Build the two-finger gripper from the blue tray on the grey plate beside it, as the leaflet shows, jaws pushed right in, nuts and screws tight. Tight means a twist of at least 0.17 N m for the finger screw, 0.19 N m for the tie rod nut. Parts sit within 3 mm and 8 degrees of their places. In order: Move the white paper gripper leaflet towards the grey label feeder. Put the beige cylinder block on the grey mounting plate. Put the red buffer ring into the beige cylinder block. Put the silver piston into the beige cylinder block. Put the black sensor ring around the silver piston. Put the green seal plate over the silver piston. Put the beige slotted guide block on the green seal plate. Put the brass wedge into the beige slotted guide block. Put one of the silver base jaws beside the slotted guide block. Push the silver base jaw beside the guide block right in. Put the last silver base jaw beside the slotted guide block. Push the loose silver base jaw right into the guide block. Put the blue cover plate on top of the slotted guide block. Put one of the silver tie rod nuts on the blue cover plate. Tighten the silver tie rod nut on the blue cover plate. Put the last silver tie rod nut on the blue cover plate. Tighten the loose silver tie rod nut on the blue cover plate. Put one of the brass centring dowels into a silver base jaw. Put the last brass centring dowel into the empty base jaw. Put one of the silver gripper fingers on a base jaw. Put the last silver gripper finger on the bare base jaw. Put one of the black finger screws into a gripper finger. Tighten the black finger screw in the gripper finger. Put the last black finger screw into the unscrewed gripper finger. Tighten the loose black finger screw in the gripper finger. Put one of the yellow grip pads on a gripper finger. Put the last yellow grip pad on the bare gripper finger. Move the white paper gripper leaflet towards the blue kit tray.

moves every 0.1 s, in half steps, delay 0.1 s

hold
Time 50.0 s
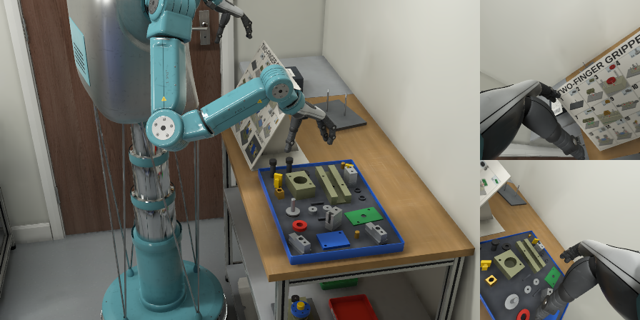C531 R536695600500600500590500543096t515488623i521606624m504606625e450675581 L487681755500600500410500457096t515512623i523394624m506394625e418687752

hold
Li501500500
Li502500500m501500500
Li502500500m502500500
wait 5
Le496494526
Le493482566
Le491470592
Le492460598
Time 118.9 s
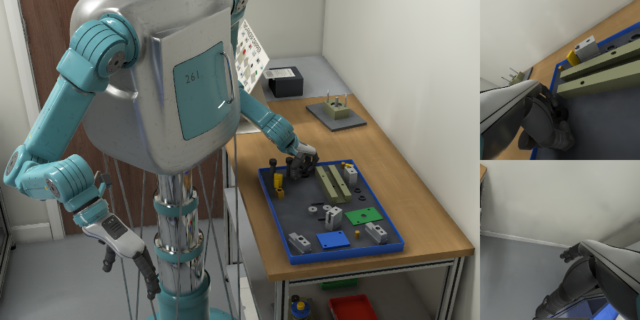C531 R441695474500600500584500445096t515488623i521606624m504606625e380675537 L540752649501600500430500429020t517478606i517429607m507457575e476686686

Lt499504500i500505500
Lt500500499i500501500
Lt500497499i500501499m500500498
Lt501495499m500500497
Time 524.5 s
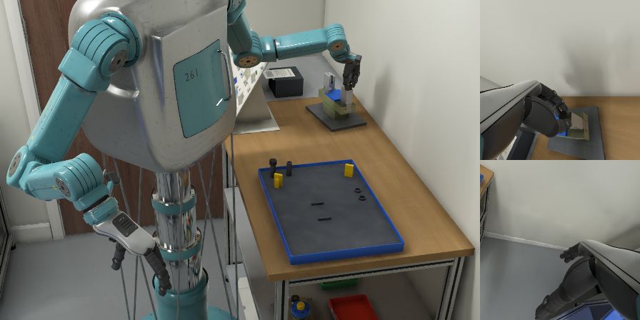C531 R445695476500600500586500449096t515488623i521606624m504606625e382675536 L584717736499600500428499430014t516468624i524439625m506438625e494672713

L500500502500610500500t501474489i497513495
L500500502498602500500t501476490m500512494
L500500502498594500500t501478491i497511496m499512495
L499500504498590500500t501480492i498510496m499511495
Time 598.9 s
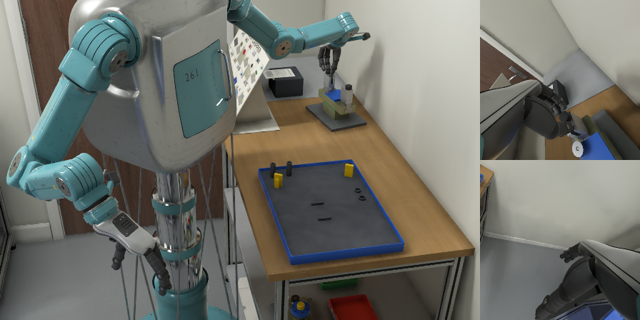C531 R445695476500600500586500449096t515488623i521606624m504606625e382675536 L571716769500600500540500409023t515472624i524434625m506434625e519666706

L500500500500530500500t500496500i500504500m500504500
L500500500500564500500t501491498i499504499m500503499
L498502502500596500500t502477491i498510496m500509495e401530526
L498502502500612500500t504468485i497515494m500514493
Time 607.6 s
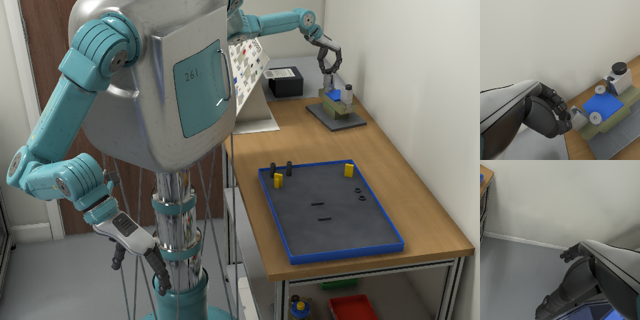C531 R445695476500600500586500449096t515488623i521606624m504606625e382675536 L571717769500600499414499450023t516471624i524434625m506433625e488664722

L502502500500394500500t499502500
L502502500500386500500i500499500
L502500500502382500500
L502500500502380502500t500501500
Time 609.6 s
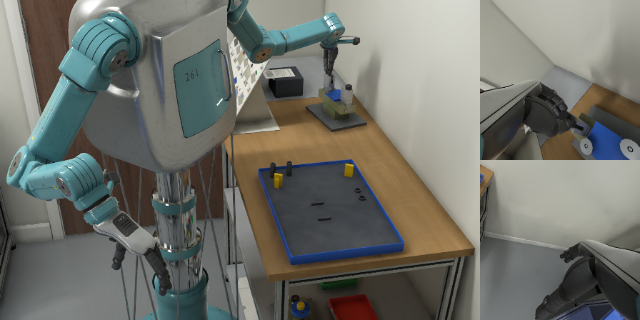C531 R445695476500600500586500449096t515488623i521606624m504606625e382675536 L571717769500600499489499401016t516468624i524437625m506437625e506670710

L498500502500616500500e417474551
L500498502500614498500t503468485i497517494m499518492
L500498502498604498500
L500498502498592498500t502471486i497516494m499516492
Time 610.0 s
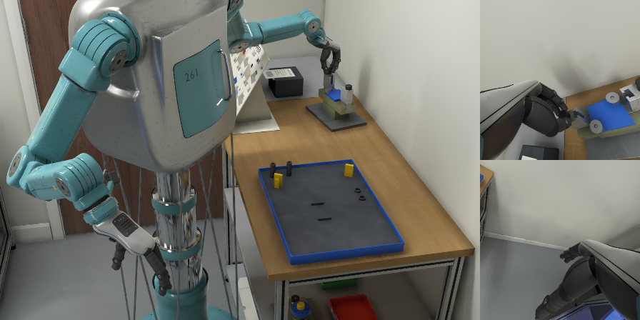C531 R445695476500600500586500449096t515488623i521606624m504606625e382675536 L571717769499600500419500442014t517466623i524438625m506437625e489666720

L502500502498586500500t501474489i498514495m499514494
L502500502498578500500t500478491i498512496m499512495
L502500502498572500500t500480493i498511497m500511496
L502500502500568500500t499482494i498509497m500510496
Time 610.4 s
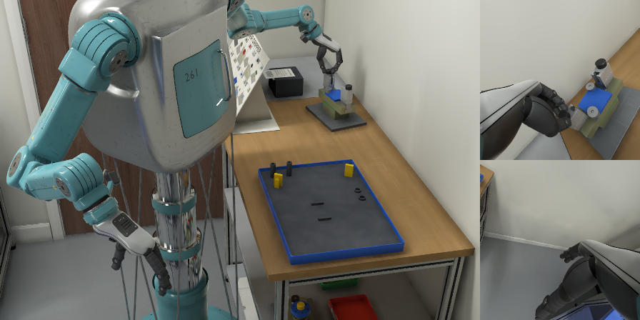C531 R445695476500600500586500449096t515488623i521606624m504606625e382675536 L571717769500600500400500498014t517466623i524438625m506438625e492657726

L502498500500548500500t499484494m500509496
Lt499485495i499508498m500508497
hold
Lt499482494i498509497m500509496
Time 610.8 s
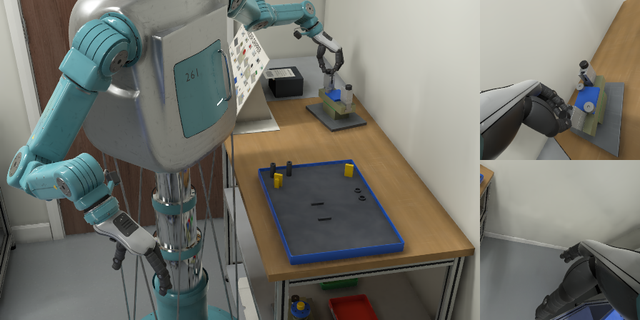C531 R445695476500600500586500449096t515488623i521606624m504606625e382675536 L571717769500600500403500526015t516467624i524438625m506438625e504651727

Lt499483494i498508497
hold
Lm500508496
L500498500500502500500
Lt499481493i498509497m500510496
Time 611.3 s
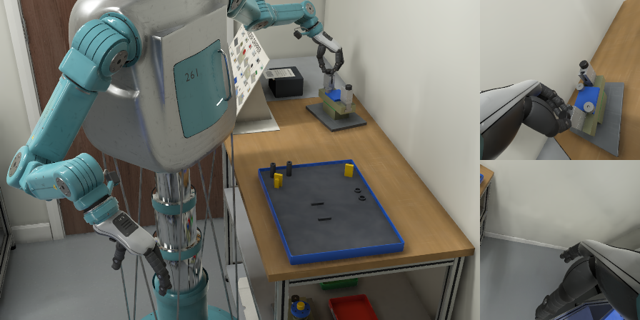C531 R445695476500600500586500449096t515488623i521606624m504606625e382675536 L571717769500600500403500526015t516467624i524438625m506438625e504651727

L502498500t499480493i498510497
hold
Lm499511495
hold
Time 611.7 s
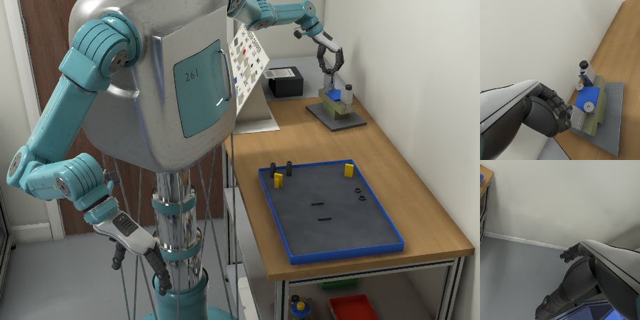C531 R445695476500600500586500449096t515488623i521606624m504606625e382675536 L571717769500600500403500526015t516467624i524438625m507437625e505651727

L500498500500494500500t500488496i499506498m500506497
L500498500500482500500t500498500i500501500m500501500
L498498500500462500500t500501500i500499500m501499500
L498500500500438500500t500501500i500498500m500499500e429544490
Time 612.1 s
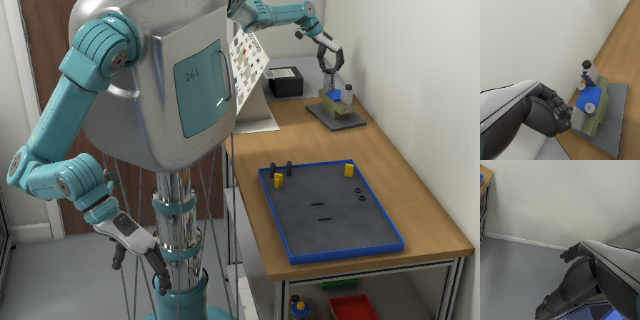C531 R445695476500600500586500449096t515488623i521606624m504606625e382675536 L571717769499600500401499512018t515469624i524437626m507436626e498654727

L498500498500418500500t501501500i500498500m500498500e436560471
L500500498500408498500t501501500i500497500m500497500
L502500500500406498500t501502500m500497500e479550461
L502500498500404500500
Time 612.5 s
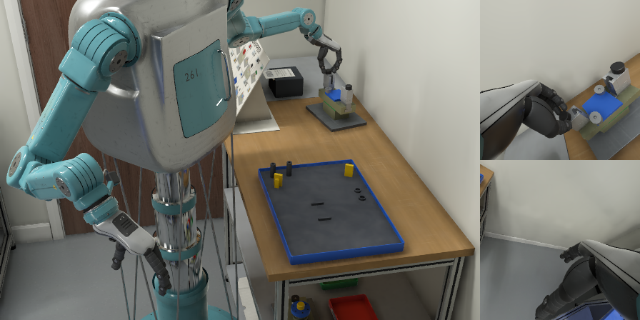C531 R445695476500600500586500449096t515488623i521606624m504606625e382675536 L571717769500600500409500459022t515471624i524435625m507434626e489663723

L502500498500394500500
L502500500502384500500t500501500i500499500
L502502500502380502500t499501500
L502502500500380502500t499502500
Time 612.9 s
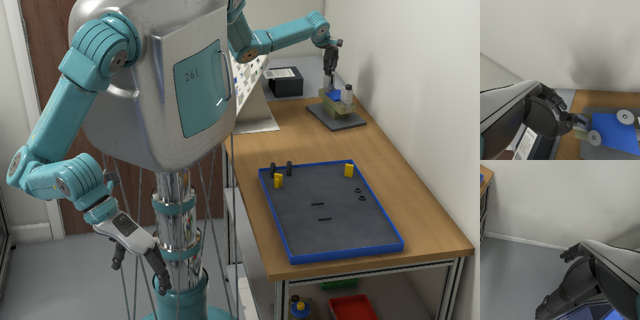C531 R445695476500600500586500449096t515488623i521606624m504606625e382675536 L572717769501600499474500403025t516472624i524433625m507432626e500672711

L502500500500380502500
L500498498502394502500t500501500
L498498498501438504500
hold
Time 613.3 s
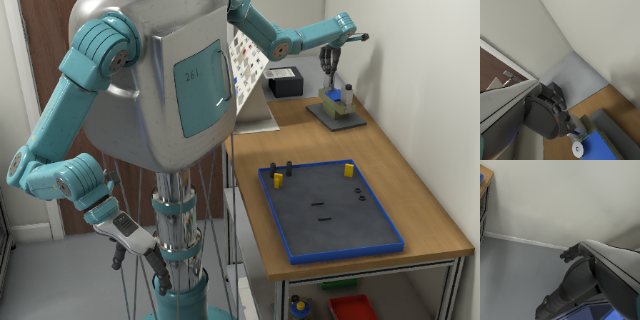C531 R445695476500600500586500449096t515488623i521606624m504606625e382675536 L572716769501600500542500409026t515474624i524433625m507432626e520665706

hold
L498500500500500500500
hold
Lt500499500i500501500m500502500
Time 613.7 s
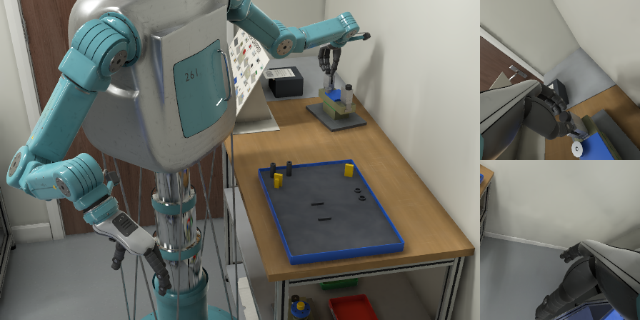C531 R445695476500600500586500449096t515488623i521606624m504606625e382675536 L572716769500600500543500410026t515474624i524433625m507432626e521665706

L500500500500502500500t500495500i500505500m500506500
L500502500500506500500i500505500
L500502500500514500500t500496500i500505500m500505500
L500500500500524500500t500496499i499502499m500503498
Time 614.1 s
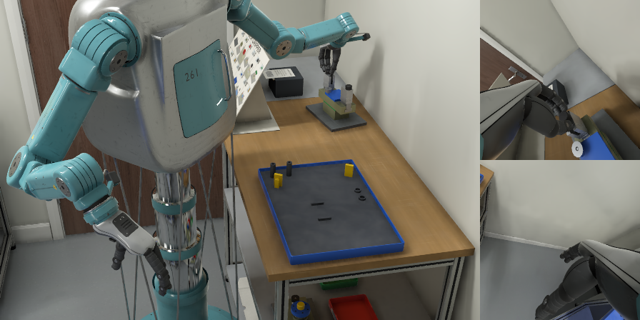C531 R445695476500600500586500449096t515488623i521606624m504606625e382675536 L572716769500600500539500408018t515470624i524437626m507437626e519666706

L500502500498554500500t502483494i498508497m499509495
L500502498498588500500t503471488i498513495m499514493e408536521
L498500500500608500500t502475490
L498500500500614500500t502471487i498516494m499515493
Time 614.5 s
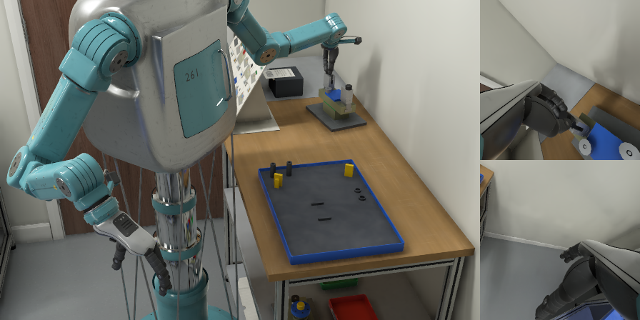C531 R445695476500600500586500449096t515488623i521606624m504606625e382675536 L571717769500600500484500401014t516467624i524438625m506438625e503672710

L500500502500616500500t502470486m499516493
L500500502498614498500t502472488i497514495m499515494
L498500502498608498500t502474489i497513495m500514494
L498502502498602500500t501477490i497512495m500513494
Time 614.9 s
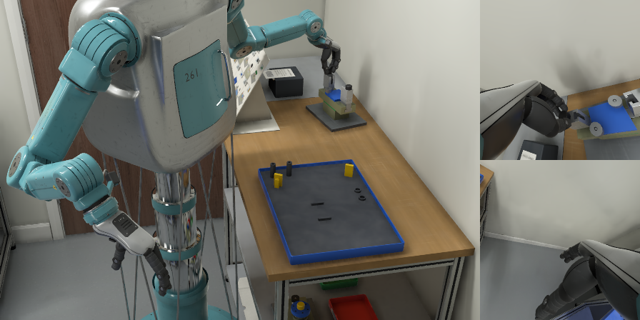C531 R445695476500600500586500449096t515488623i521606624m504606625e382675536 L571717769499600500422499437014t516467624i524439625m505438625e491669717

L500502502498596500500t501480492i498511496m500511495
L500500502498588500500t500481493i499510497m500510496
L502500502498584500500
L502500502500564498500t500480493i498510497
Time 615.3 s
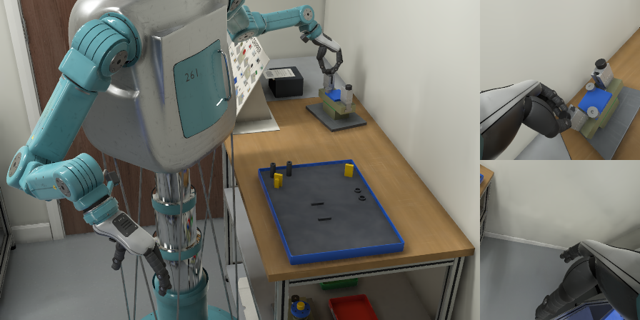C531 R445695476500600500586500449096t515488623i521606624m504606625e382675536 L571717769499600499400499507015t516468624i524439625m506438625e497656726

L502500500500532498500
L500500500
Lt500484495i499508498m499508497
Lt499487496i499506498m500506498
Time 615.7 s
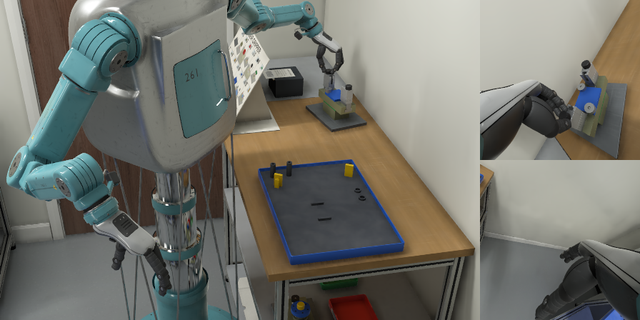C531 R445695476500600500586500449096t515488623i521606624m504606625e382675536 L571717769500600500402500521015t515468624i524439625m506438625e502653726

hold
hold
Lm500507497
L500502502t500485495
Lt500484495i499507498m499508497
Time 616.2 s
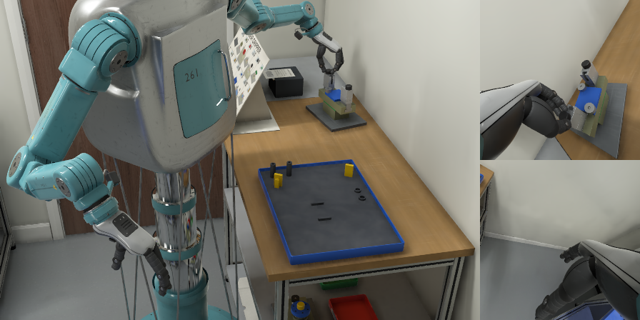C531 R445695476500600500586500449096t515488623i521606624m504606625e382675536 L571717769500600500402500521015t515468624i524438625m507438625e502653726

Lt500482494i499508497m499509496
Lt501479492i498510496m499511495
Lt501476491i498511496m500512495
L500502500500498500500t501481493i498509497m500509496
L500502500500488500500t500494498i500503499m500503499
L498502500500470500500t500501500i500499500m500499500
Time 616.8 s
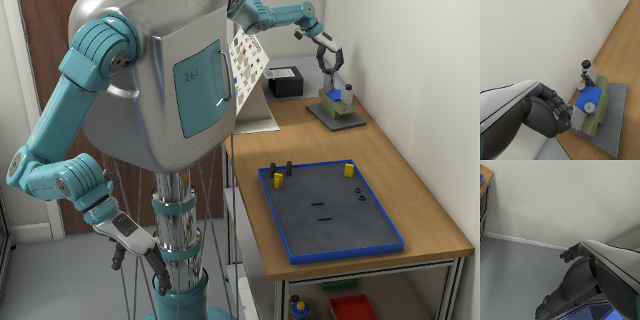C531 R445695476500600500586500449096t515488623i521606624m504606625e382675536 L571717769500600500402500520015t515468624i524439625m507438625e501654726

L498502498500442500500t500501500i500498500m500499500e443552479
L498502500500418500500t500502500i500498500m500498500e448564463
L500500500500404500500t500502500i500498500m500498500
L502500498500402500500t500502500i500498500
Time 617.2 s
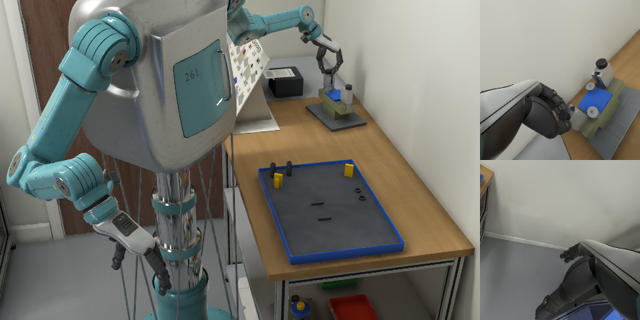C531 R445695476500600500586500449096t515488623i521606624m504606625e382675536 L571717769499600500403499474020t515470624i524436625m507435625e491665720

L502500498500398500500e512548451
L502500500500390500500m500499500
L502500500502386500500t500501500i500499500
L502500500502384500500
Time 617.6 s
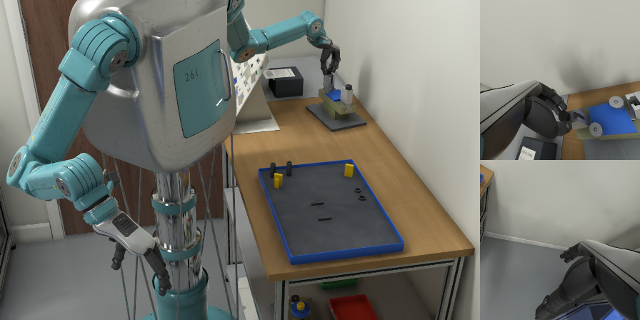C531 R445695476500600500586500449096t515488623i521606624m504606625e382675536 L571717769500600499448499414023t515472624i524434625m507434625e498674710

L500500500502400500500m500499500
L500498500502444502500t500501501i500499501
hold
L498500500500498502500
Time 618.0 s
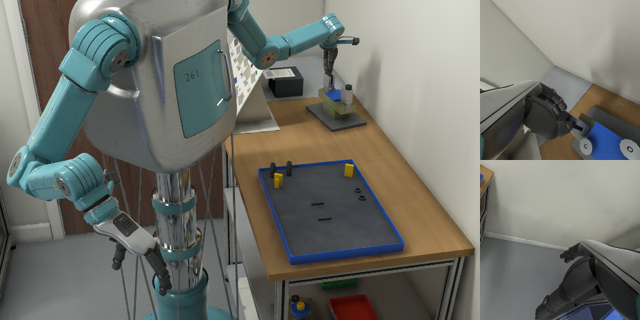C531 R445695476500600500586500449096t515488623i521606624m504606625e382675536 L572717769501600500502500400025t515473624i524433625m507433625e509673705

hold
hold
Lt501501500
hold
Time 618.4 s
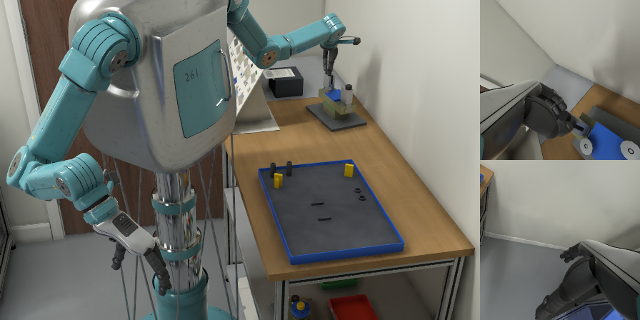C531 R445695476500600500586500449096t515488623i521606624m504606625e382675536 L571717769500600500502500400026t515474625i524433626m507433625e509673705

L500502500
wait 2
L500500500500502500500t500495500i499506500m500504500
L500498500500508500500m500505500
L500498500500516500500t500495500m500505500
L500500500500530500500t500497499i500503499m500501499
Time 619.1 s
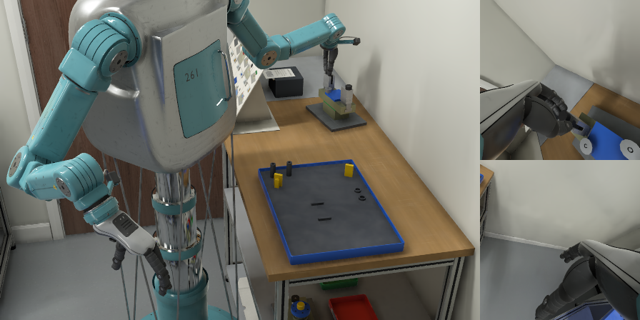C531 R445695476500600500586500449096t515488623i521606624m504606625e382675536 L571717769500600500499500400020t515471625i524436626m507435625e509673705

L500500500500564500500t501488496i499507497m500505497
L500500500500596500500t501480493i498511496m499508496
L498500500498612500500t502477492i498512496m499510496
L498500502498614498500t503472487i498516494m499513494
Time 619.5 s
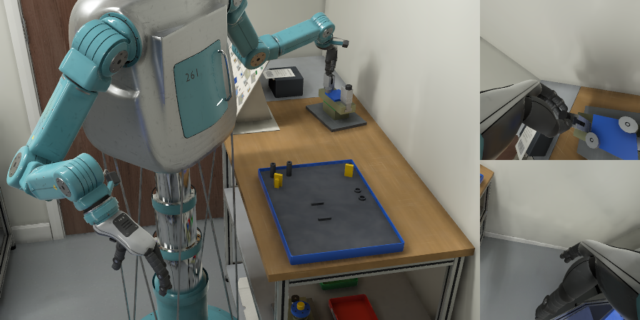C531 R445695476500600500586500449096t515488623i521606624m504606625e382675536 L571717769499600500448499414015t516467624i524438625m506437624e495673712

L500500502498610498500t503472487
L500500502500604500500t502472488i497516494m500514494
L500500502500594500500t502474489
L500498502498586500500t502475490i497515495m500513495
